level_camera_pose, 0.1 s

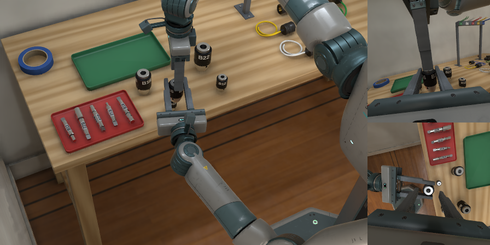R 13 1032 996, 0 100 0, -12 0 99, 69. L 10 1067 1002, -12 -2 99, 99 0 12, 42. Camera 1242, 2 78 63, 100 -3 0
R503758499500600500488500599069 L503767500488498599599500512042

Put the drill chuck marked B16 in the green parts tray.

R503760499500600500488500599066 L503767500488498599599500512032
